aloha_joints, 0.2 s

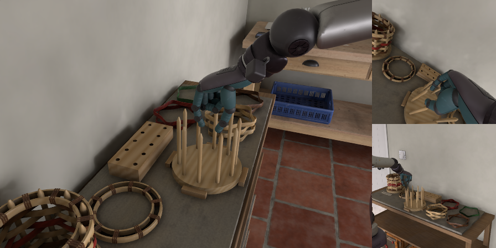R joints -47 5 -31 102 -21 37 35, 534 113 201, 7 -1 -100, 99 -10 7, 7, tips 20 28 125, 21 66 125, 6 35 74, -9 33 67, -20 34 60. Torso joints 580. Base. Camera 390 637 525, 31 -80 -52, -93 -36 1
[-0.820, 0.079, -0.540, 1.775, -0.358, 0.653, 0.606, 0.08, 0.020, 0.028, 0.125, 0.021, 0.066, 0.125, 0.006, 0.035, 0.074, -0.009, 0.033, 0.067, -0.020, 0.034, 0.060, 0.580, 0.000, 0.000, 0.000]

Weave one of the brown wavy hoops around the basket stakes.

[-0.819, 0.076, -0.538, 1.766, -0.355, 0.667, 0.599, 0.08, 0.020, 0.028, 0.125, 0.021, 0.065, 0.126, 0.006, 0.035, 0.074, -0.009, 0.033, 0.067, -0.019, 0.034, 0.060, 0.581, 0.000, 0.000, 0.000]
